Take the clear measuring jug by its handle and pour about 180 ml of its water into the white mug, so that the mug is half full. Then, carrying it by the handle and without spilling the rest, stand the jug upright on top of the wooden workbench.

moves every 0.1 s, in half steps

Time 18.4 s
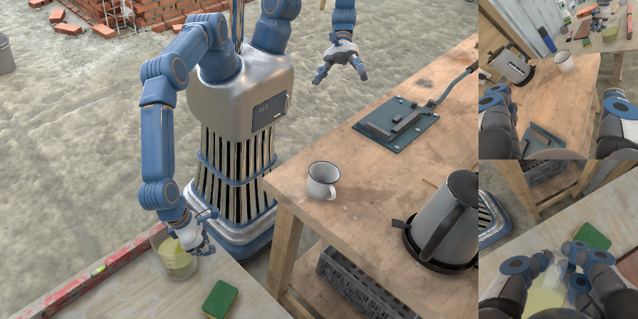C544 R484709388544590499517491402004t500484615i516512616m484508620e458624458 L582649501486544411415541534115t500572616i515429617m485429617e582560591

R505496534500462500500
R504498532502466499500
R502498529502472499500
R499498523500478500500
R499496514500484500500
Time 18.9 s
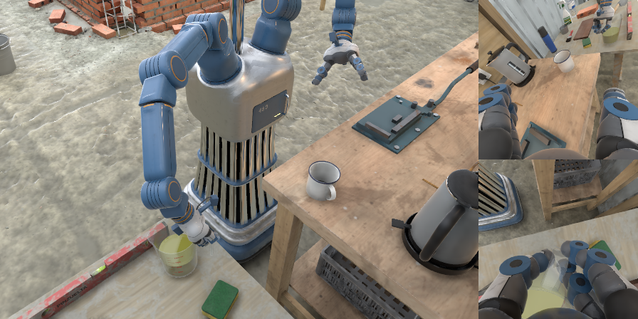C544 R485709396542590512544491411004t500484615i516512616m484508620e457623458 L582649501486544411415541534115t500572616i515429617m485429617e582560591

R499498510500490500500t500504498i494497498m506497498
hold
Rm506496498
Rt500506497i494496498m506495497
Rt500507496i494495497m506494497
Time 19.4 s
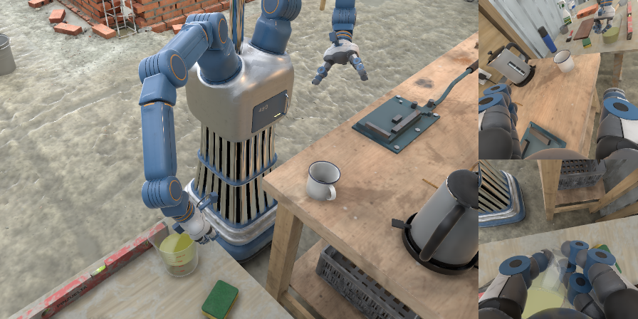C544 R485708397542590513548491413004t500483615i516512616m485508620e457623458 L582649501486544411415541534115t500572616i515429617m485429617e582560591

Rt500504499i498498499m502497499
Rt500499500i500499500m499501500
Ri500501500m499501499
Rt500498500i499502500m500503498
Rt500498499i499503500m501502497
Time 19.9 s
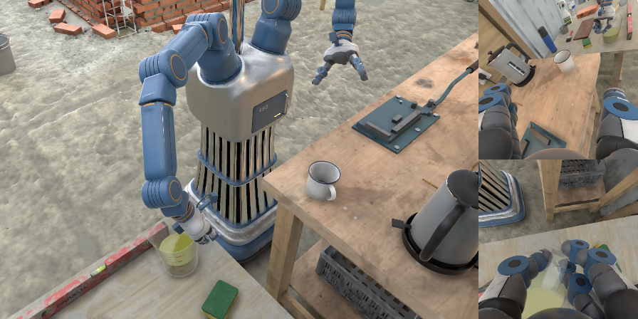C544 R485708397542590513547491412007t500482615i517513616m484509620e457623458 L582649501486544411415541534115t500572616i515429617m485429617e582560591

Rt500497500i499504500m501505497
R498498501502498499500t500490500i499511501m500517499
Rt500484500i499516501m500520500
Rt500484500i499513501
R500500500500500500500t500487500
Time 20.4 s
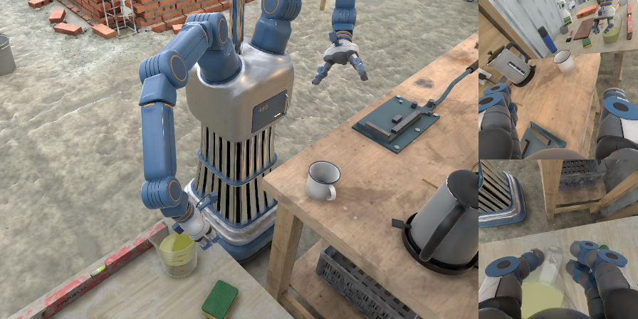C544 R485708397542590514548491413034t500468615i515526617m484524617e457623458 L582649501486544411415541534115t500572616i515429617m485429617e582560591

Rt500491499
hold
Rt500501500
Rt500506501
Rt500508501
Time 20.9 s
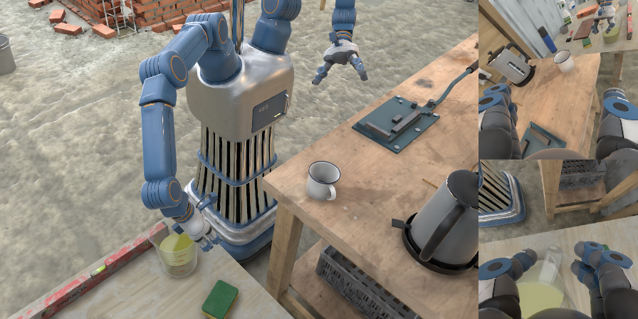C544 R485708397542590514548491413045t500462615i515530617m484529617e457623458 L582649501486544411415541534115t500572616i515429617m485429617e582560591

hold
Rt500505500
Rt500504500
hold
hold
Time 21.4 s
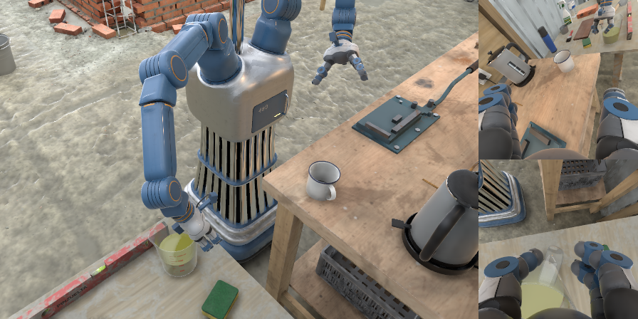C544 R485708397542590514548491413037t500469616i515530617m484529617e457623458 L582649501486544411415541534115t500572616i515429617m485429617e582560591

R500492500 L501496497
R500480500 L502490492501502502500
R501466502 L505480484499504503500
R506452506498500501500t500499500 L508470477498504505500
R508454510495506503500 L510460472498506505500
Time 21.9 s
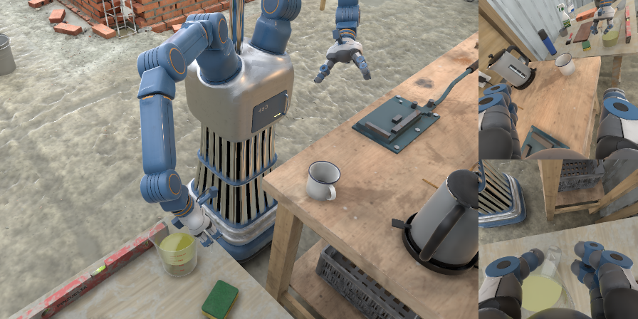C544 R485702398542590514548491413037t500470616i515530617m484529617e457617459 L583645497483544412415539536115t500572616i515429617m485429617e582559591

R506466511491520505500 L510452465499508507500
R501480515489530506500 L514448458498508508500
R501486518487534505500 L514446458498508508500
R502490517486536503500 L514446458499508510500
R501494518488534502500 L513446457499508510500
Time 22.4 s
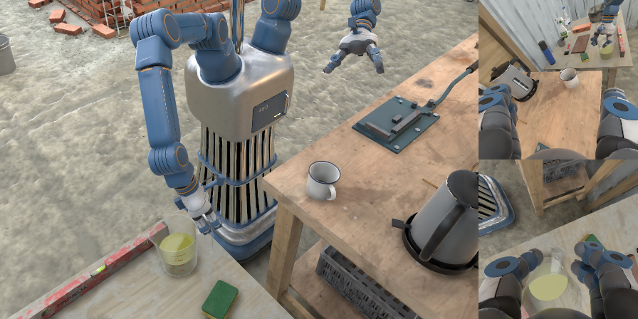C544 R487696402539592493524483404038t500469616i515530617m484529617e454599466 L587631487473541413415533542115t500572616i515429617m485429617e582559591

R498498517489534501500 L513446457499510510500
R498500517488534500500 L513446457498510508500
R499502519487534498500 L514446458498508508500
R499502519486534496500 L514444458499508510500
R498504517485534494500 L513444457499508510500
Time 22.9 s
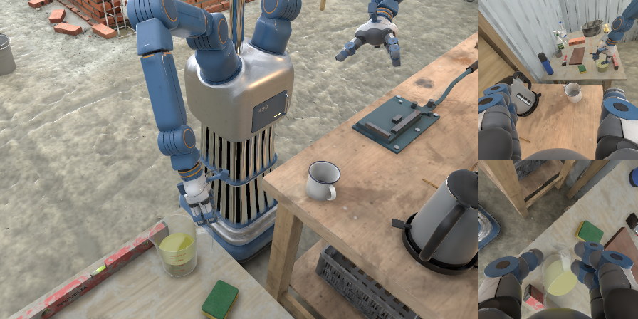C544 R486696407534589471492472404038t500469616i515530617m484529617e452590472 L590616475462537415417526549115t500572616i515429617m485429617e583561584

R497506515485534494500 L515446456498508508500
R497506515487534493500 L514446458498508508500
R500506516488532491500 L514446458498508508500
R500508516487532489500 L513452461498508508500
R499510514486532487500 L510458467498506508500
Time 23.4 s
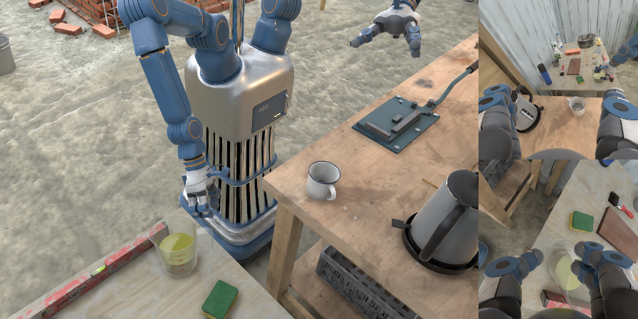C544 R486698411528582450461462416038t500469616i515530617m484529617e446590475 L594602463453533418419521555115t500572616i515429617m485429617e586565574

R500510513486532487500e467526502 L507466476498504505500
R500510513485530485500e470530498 L505476484497504504500
R502510512486530483500e469538497 L503486489
R503512510486530483500e468546495 L502492495
R503514510486528483500
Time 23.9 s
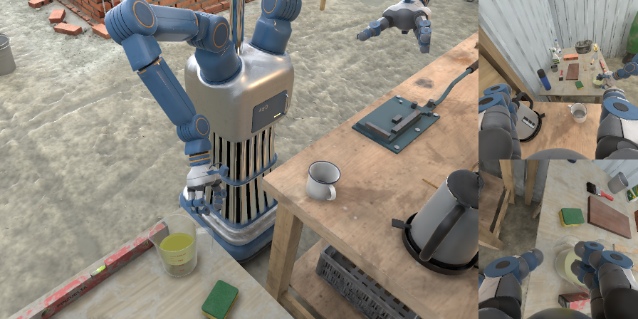C544 R486701414522571433433461437038t500469616i515530617m484529617e437599474 L596597459449530419420519557115t500572616i515429617m485429617e587567570

R503514510486528483500
R504514507485528481500
R505516504484528479500
R505516504484526479500
R505514504482526480500
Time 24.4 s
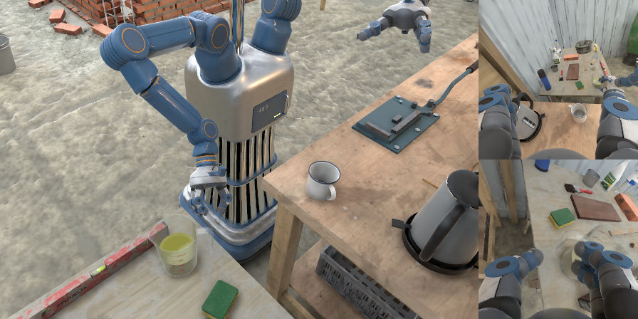C544 R487705416514557419413468462038t500469616i515530617m484529617e430616472 L596597459449530419420519557115t500572616i515429617m485429617e587567570

R505514504482526480500
R505514504482524480500
R504514503481524481500
R504514503478524480500
R506514503478522480500
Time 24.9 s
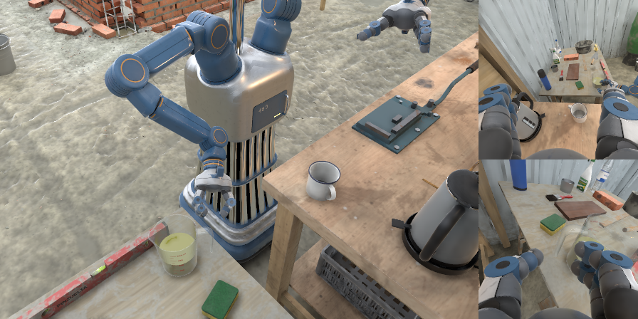C544 R489709417503540408402481489038t500469616i515530617m484529617e429636471 L596596459449530419420519557115t500572616i515429617m485429617e587567570

R505514504478522480500
R506514503477520483500
R505512502476518486500
R503510501480516488500
R501506502485510490500e509544509
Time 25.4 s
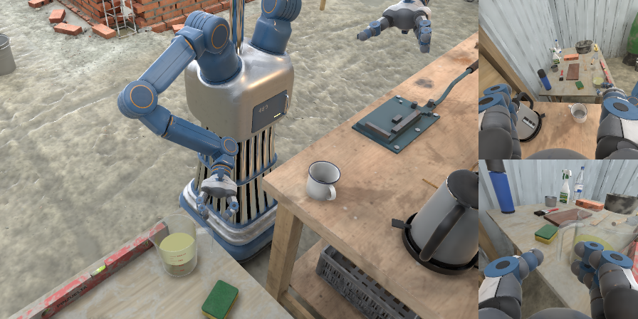C544 R490713418490521403400497509038t500469616i515530617m484529617e433655471 L596597459449530419420519557115t500572616i515429617m485429617e587567570

R501504502492506493500
hold
hold
hold
R499502494500498500500t500505500i500496500m500496500
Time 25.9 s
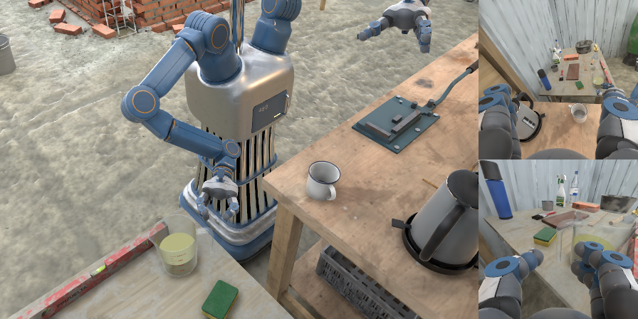C544 R490713418489518402401500512037t500469616i515530617m484529617e433659472 L596597459449530419420519557115t500572616i515429617m485429617e587567570

R497506486
R496510475500498500500t500505500i500496500m500496500
R494512469500496500500t500505500i500495500m500495500
R494512464t500505500i500495500
R493512463500498500500i500495500m500496500
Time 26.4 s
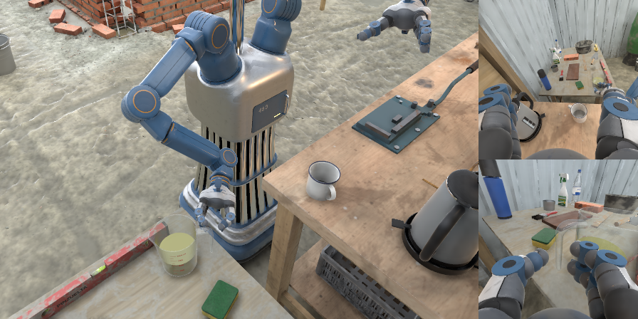C544 R489716410491518402400500509024t500477616i515524617m484523617e434658472 L596597459449530419420519557115t500572616i515429617m485429617e587567570

R495508462500498500500t500503499i500498499m500498499
R496506463t500507497i500494498m500494498
R497504470t500501500i500499500m500499500
R498502480t500504498i500496499m500497499
R500502491t500497501i500501501m500501501
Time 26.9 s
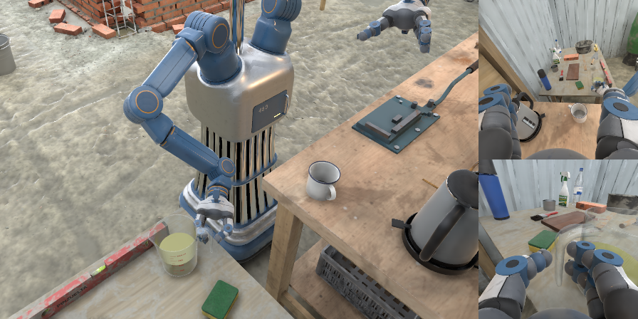C544 R488718402492518402400500508016t500481614i515519616m484520616e436658470 L596597459449530419420519557115t500572616i515429617m485429617e587567570

R499500498
hold
Rt500498501
Rt500501501i500498501m500498501
Rt500504500i500496500m500496500
Ri500495500m500495500
Rt500505500i500494500m500494500
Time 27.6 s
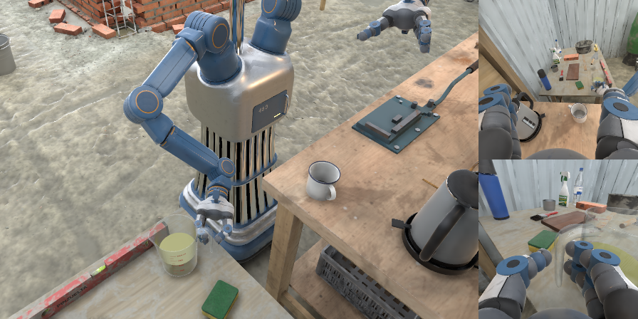C544 R488718402492518402400500508014t500481616i515518618m484518618e436658470 L596597459449530419420519557115t500572616i515429617m485429617e587567570

Rt500504501i500494501m500494501
Rt500504500i500493502m500493502
Rt500505500i500492501m500500499
Rt500501500
Rt500504498i500494497m500494497
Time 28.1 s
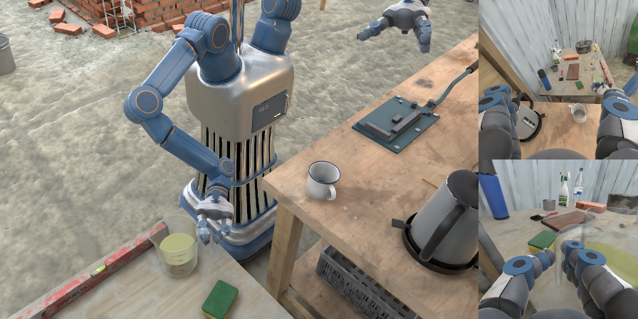C544 R488718402492518402400500508006t500485617i515512621m484516619e436658470 L596597459449530419420519557115t500572616i515429617m485429617e587567570

Rt500512492i500488492m500485494
Rt500519486i500482487m500479490
Rt500520483i500480485m500478487
Rt500520484i500480486m500478487
hold
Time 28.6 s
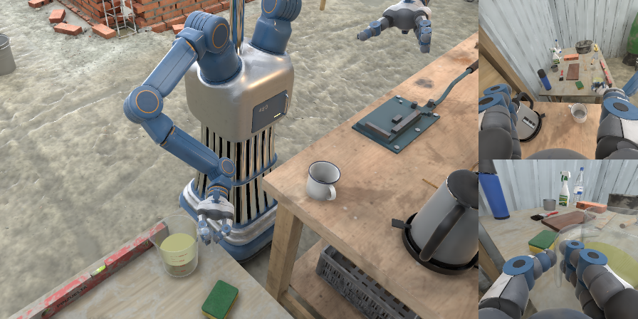C544 R488718402492518402400500508003t500487615i515510620m485513620e436657470 L596597459449530419420519557115t500572616i515429617m485429617e587567570

Rt500519485
hold
hold
R498496501497500504500
R498492501496500509500
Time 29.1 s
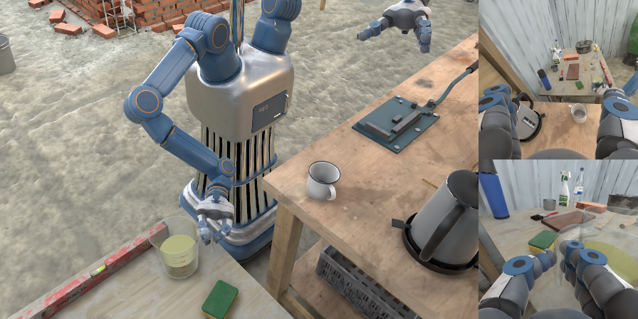C544 R488718402492518402400498508002t500487615i515511620m485513620e436657470 L596597459449530419420519557115t500572616i515429617m485429617e587567570

R498486501493500517500
R498480501494500522500
R498476501493500524500
R501476502491500525500t500518486i502476484m503481488
R501474502492500527500i503474482m504483488
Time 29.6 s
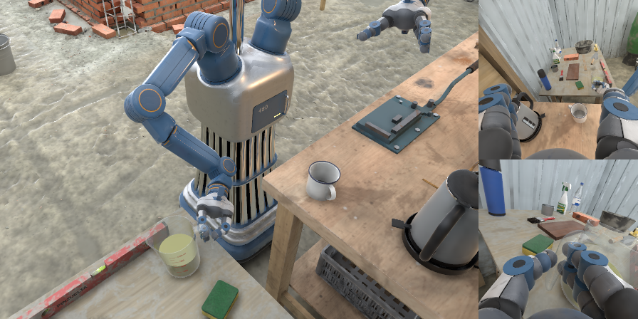C544 R488714402489510401402479508002t500487615i511515621m482509619e439654468 L596597459449530419420519557115t500572616i515429617m485429617e587567570

R499472503493500529500i505473482m504485490
R499474503493500529500i507471480m505487491
R498476501494500526500i510469479m506489493
R500480500495500521500i512468478m507492495
R500486500495500516500
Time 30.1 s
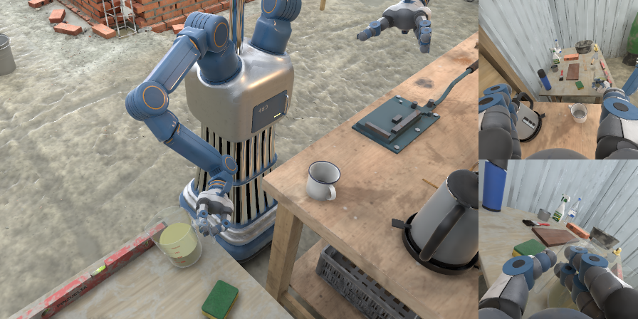C544 R487708402488503401409459509002t500487615i506518622m480505616e441650465 L596597459449530419420519557115t500572616i515429617m485429617e587567570

R500490500497500511500t499519486i514467478m507493496
R498494501499500507500
Rt499519486i515467477
R501496502498500505500t498519485i516467476m507494496
Rt498519485
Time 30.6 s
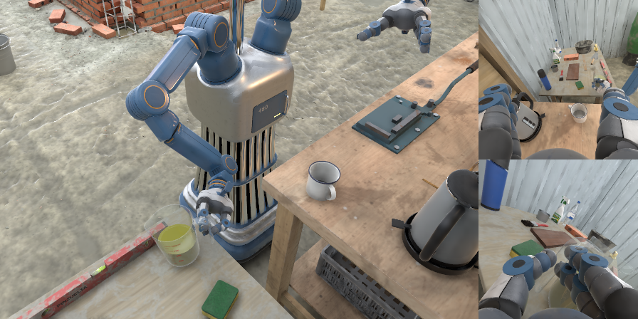C544 R488707402488502401411456510003t500486615i506518622m480505617e442650465 L596597459449530419420519557115t500572616i515429617m485429617e587567570

Rt498519486i517468478m506494497
R498498501t498519486m506494497
Rt498519486i517468477
Rt497519486i517467476
R499496503t497519486
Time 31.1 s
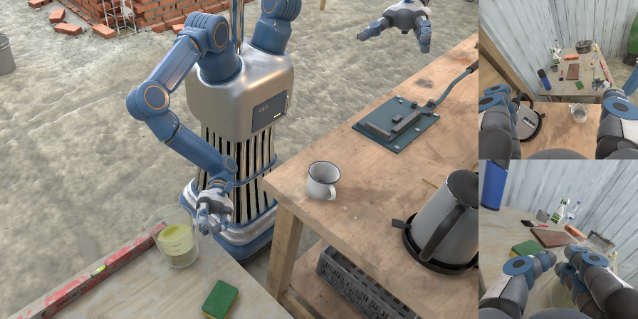C544 R487707402488501401411456510003t500486615i507518622m481506617e442650465 L596597459449530419420519557115t500572616i515429617m485429617e587567570

Rt497519486i518467476m506495497
R498496501t497519486
R498496501t497519486i518466475
Rt497519486i518466474
R501490502t496519486i517467474
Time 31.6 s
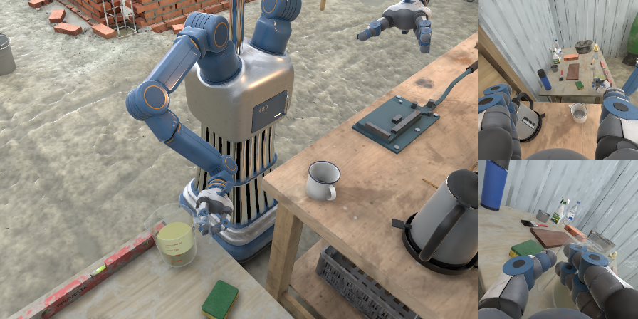C544 R487707402488502401411456510002t500486615i510517622m481507618e442650465 L596597459449530419420519557115t500572616i515429617m485429617e587567570

R504482503t496519486
R509468504498498505500t496519486i516468475
R515454507t496519486i516468476e495476498
R521440509500496504500t496519486i517469476m506495497e490462499
R526428511500494504500t496519486i516468475e494450497
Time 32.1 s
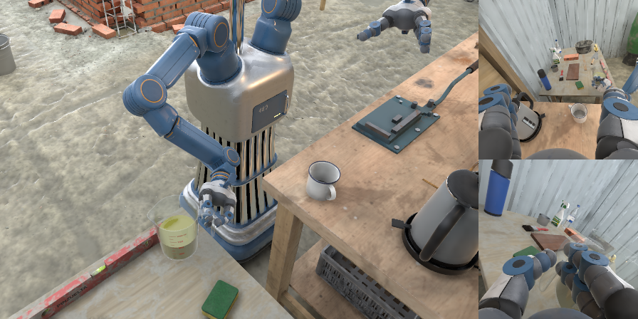C544 R490698403490502401411455508003t500486615i511517622m482507618e440644464 L596597458449530419420519557115t500572616i515429617m485429617e587567570

R536418517497494504500t496519486e505446493
R547414520497492504500t496518486
R556418524500490504500t496518486i515467473
R564424529499490503500t495518486
R570428532497488504500t495518487i515468475
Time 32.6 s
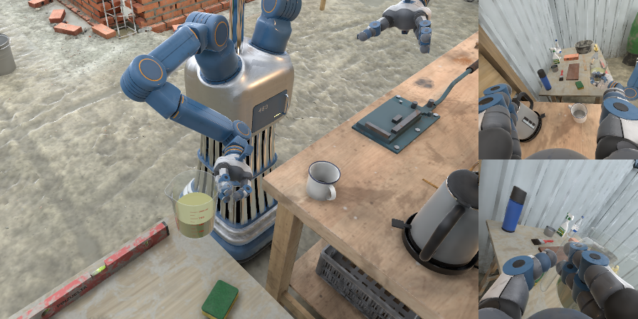C544 R504677409498502400410456501003t500487615i512516622m482508618e443630462 L596597459449530419420519557115t500572616i515429617m485429617e587567570

R574432535497486504500t495518487i515467474
R577436537499486503500t495518487i515468475
R579442541499486503500t495518487i515467474
R580448543499484503500t495518487i514467474e537486489
R579450545499484503500t495518487e537490489
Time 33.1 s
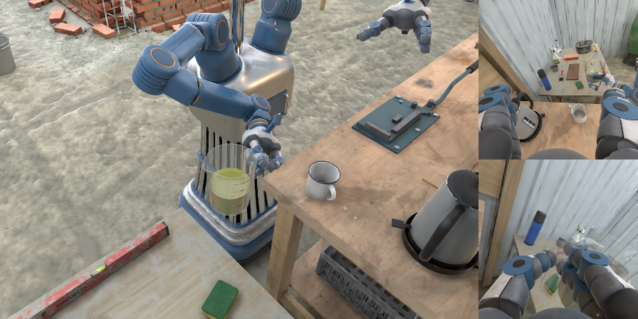C544 R525661419512503401411457488003t500487615i512516622m482508618e452622459 L596597459449530419420519557115t500572616i515429617m485429617e587567570

R579454548498484501500t495517487i514467473e548484488
R582456551498482501500t495517487i514467474m506494497
R582458553500482500500t495517487i514467473
R581462556500482500500t495517487i514467474
R577466558500480500500t495517487i513467473m505494496
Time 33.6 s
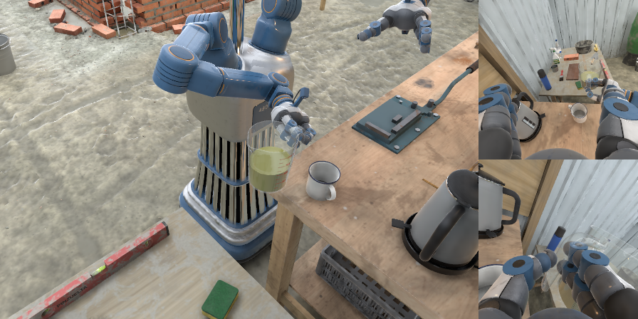C544 R547651433527504404413459473003t500487614i513516622m483509619e467619457 L596597459449530419420519557115t500572616i515429617m485429617e587567570

R576470561500480500500t495517488m504493496e556502494
R578472564500480500500t495517488i513467474
R576474568502480499500t494517488i513467473
R574478569502480499500t494517488i513467474
R572482573502480499500t494517488i513467473
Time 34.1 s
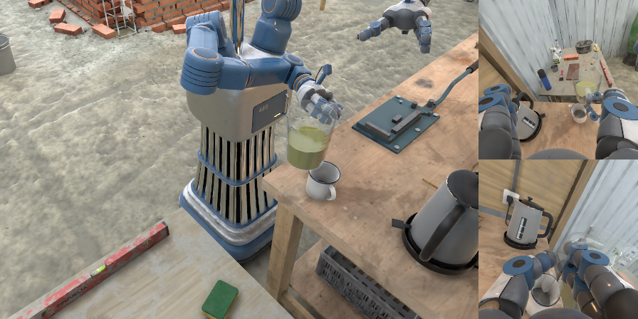C544 R568644450545506411418464456003t500487614i513516622m484509619e483619456 L596597459449530419420519557115t500572616i515429617m485429617e587567570

R569488576502478499500t494516488e565512506
R566494580504478498500t494516488e566520507
R564506579505478497500t495516488e568522511
R559518579505478497500t495516488e568522515
R548536572504482498500t495516488e560528513
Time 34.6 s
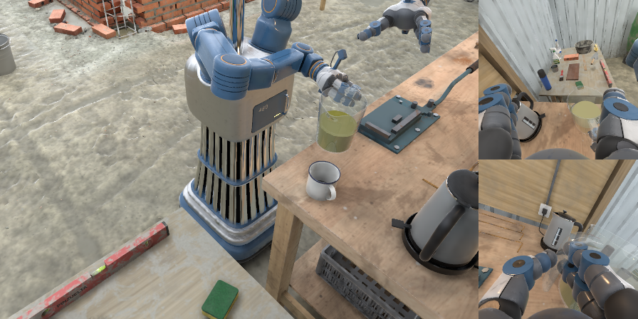C544 R586645472562509422427470439003t500487614i513516622m484509619e501625458 L596597459449530419420519557115t500572616i515429617m485429617e587567570

R537552560502484499500t495516488i512467473
R521554539505488497500t495516488
R507540517511494494500t495516488
R498518501515498490500t495516489i513468475
R493502492518500490500t495516488i512467473m503493496
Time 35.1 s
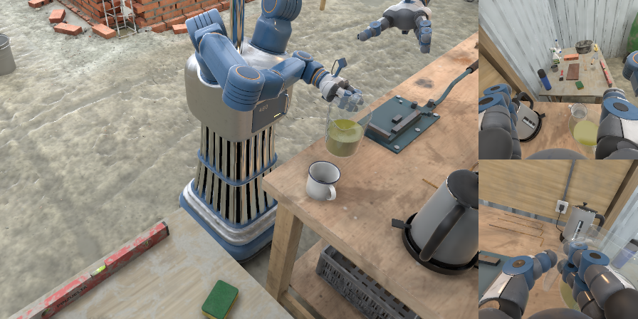C544 R591657480569512429431482430003t500487614i513516622m484509619e507634459 L596597459449530419420519557115t500572616i515429617m485429617e587567570

R492492489518500490500t495516488
R491488487516500491500t495516488
R492486489515500490500t495516489
R492488489515500490500t495516489
R492488489515500490500t495516489
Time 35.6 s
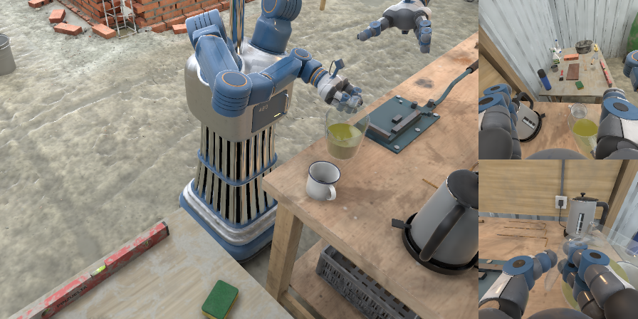C544 R589655476571518431430503429003t500487614i514515621m484510619e499637457 L596597459449530419420519557115t500572616i515429617m485429617e587567570

R492486489513500491500t495516489
R490488490513500491500t495516489
R492488489513500491500t495516489
R492488490513500491500t495515489i510468474m503491495
R492490490513500491500t495515489e476518497
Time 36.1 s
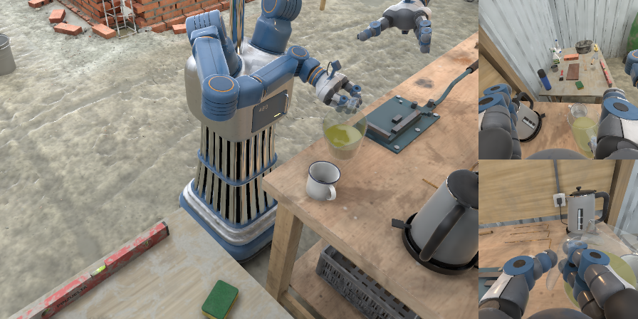C544 R587653473572521435431521431003t500488614i515515621m484511620e492640456 L596597459449530419420519557115t500572616i515429617m485429617e587567570

R493490492512500493500t495515489e478520498
R495492496509500495500t495515489e488508500
R496492497t495515489e493500499
R497494499499500498500t495515490m502490495e495498498
R498496501t495515490e500496500
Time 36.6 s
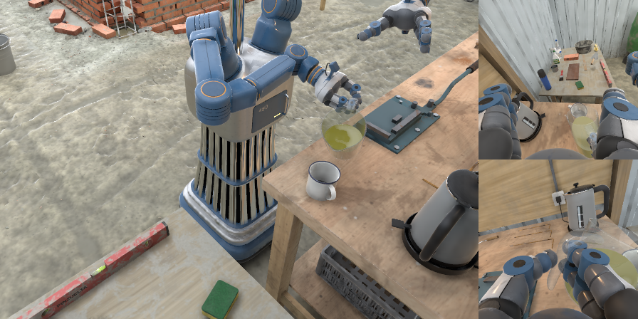C544 R587651471574523437433530433002t500488614i515514621m485511620e488643456 L596597459449530419420519557115t500572616i515429617m485429617e587567570

Rt495515489m502489494e503498501
Rt495515489i508469474
R498496501498500501500t495515489
R497496499502500499500t495515489
R496494497506500499500t495515489
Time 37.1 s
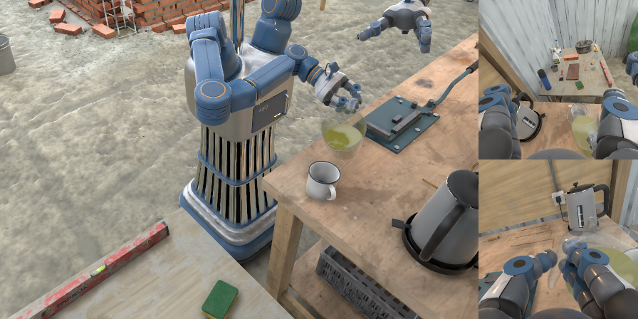C544 R586652471574524437433532433002t500488614i516514621m485511620e487643456 L596597459449530419420519557115t500572616i515429617m485429617e587567570

R496492497508502498500t495515490
R495490496511502496500t495515490
R494490494516502496500t495515490
R493490492518502495500t495515490
R493490492519502494500t495515490
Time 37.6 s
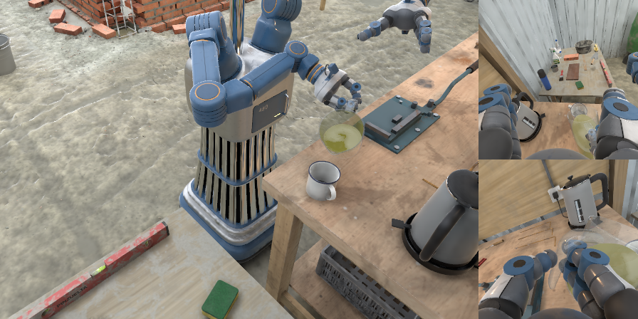C544 R585650469574530439433544440002t500488614i516514621m485512620e485645455 L596597459449530419420519557115t500572616i515429617m485429617e587567570

R493490492519502494500t495515489
R493488492519502494500t495515489m502488493
R493490492519502492500t495515490
R493490492517502493500t496515490i506470475m501487493
R493490492515502494500t496514490m501486492
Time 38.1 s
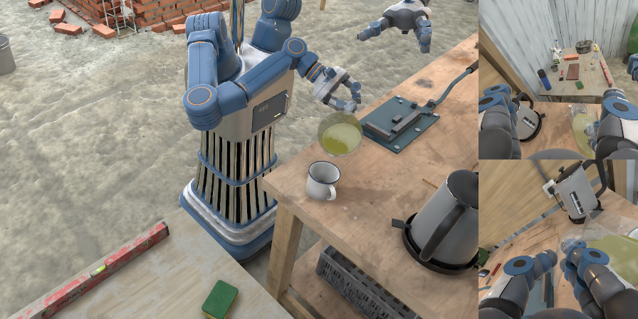C544 R584648467575536445436559452002t500488614i517512620m486513621e481648456 L596597459449530419420519557115t500572616i515429617m485429617e587567570

R494490494513502495500t496514490
R495490496509500495500t496514490m500485492
R496492497505500497500t496514490
R496492497505500497500t496514490
R496492497505500497500t496514490m500484491
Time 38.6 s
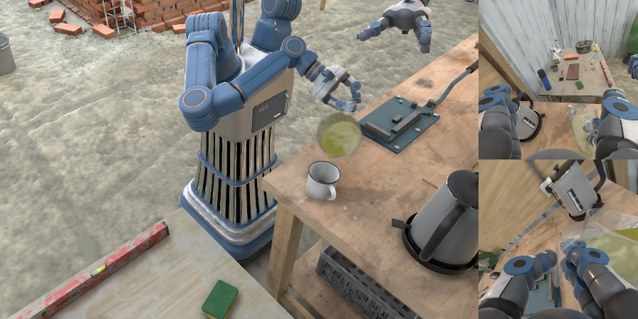C544 R583647465576539448438567458002t500488614i517512620m486513621e478649456 L596597459449530419420519557115t500572616i515429617m485429617e587567570

R496494497505500497500t496514490
R496492497505500497500t496514491
R495492498504500495500t496514491
R495492498503500496500t496514491
R497494499504500498500t496514490
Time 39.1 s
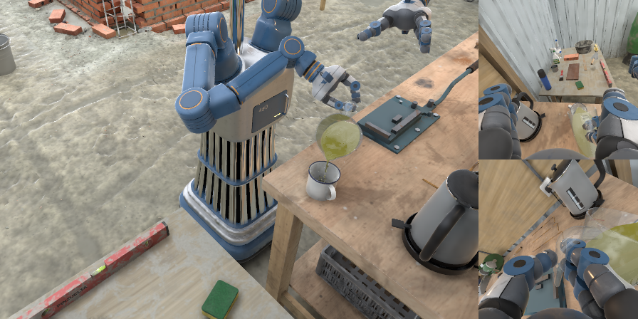C544 R582646464578539450440571462002t500488615i517511620m486513621e476651456 L596597459449530419420519557115t500572616i515429617m485429617e587567570

R496494497505500497500t496514490i504471475
R496494497505500497500t496514490m499483490
R496492497504500498500t496514490
R497492499504500498500t496514491e501510502
R497494499504502498500t497514491e501514502
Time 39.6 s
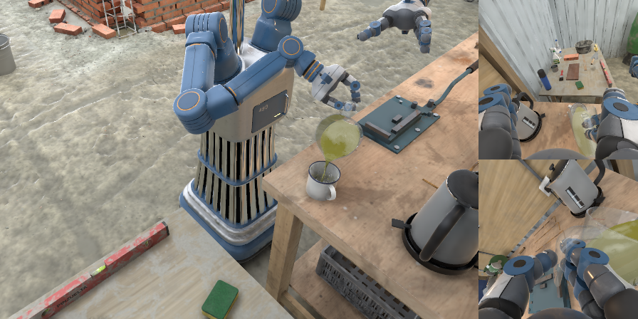C544 R582645463579539452442574466002t500488614i518511620m486513621e475652457 L596597459449530419420519557115t500572616i515429617m485429617e587567570

R497494499504502498500t497514491e497504499
R497494499503500496500t497514491
R497494499503500496500t497514490
R496494497504500498500t497514491m498483490
R496494497504500498500t497514491
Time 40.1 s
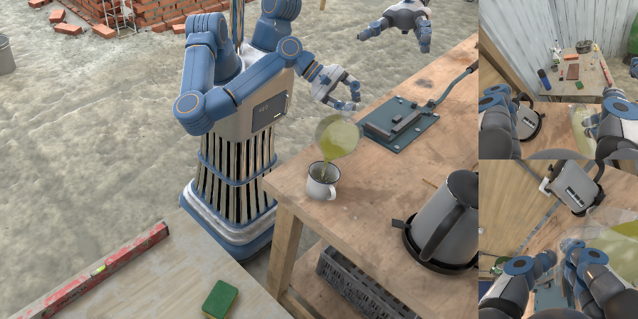C544 R582644462579539454444577470002t500487615i518511619m486514621e474654457 L596597459449530419420519557115t500572616i515429617m485429617e587567570

R497494499504500498500t497514491
Rt497514491
R498496501t497514491
Rt497514491i503472476
Rt497514490m498482489
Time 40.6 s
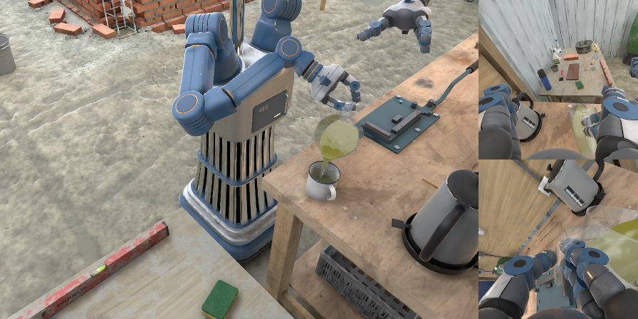C544 R581644462580539454445579472002t500487615i518511619m486514621e474654457 L596597459449530419420519557115t500572616i515429617m485429617e587567570

Rt497514491i503472475
Rt497514491
Rt497514491
Rt498514491
Rt498514491
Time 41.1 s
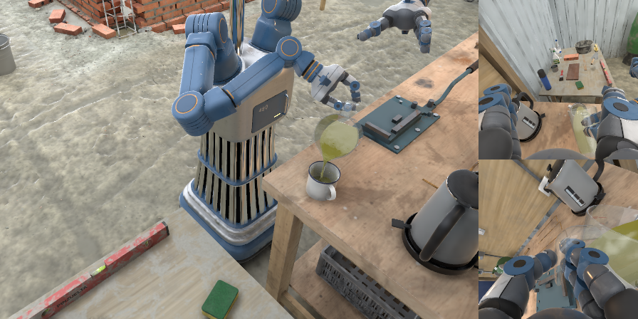C544 R581644462580539454445578472002t500487615i518510619m486514621e474654457 L596597459449530419420519557115t500572616i515429617m485429617e587567570

Rt498514491i502472476
Rt498514491m497481489
Rt498514491
Rt498514491
Rt498514491
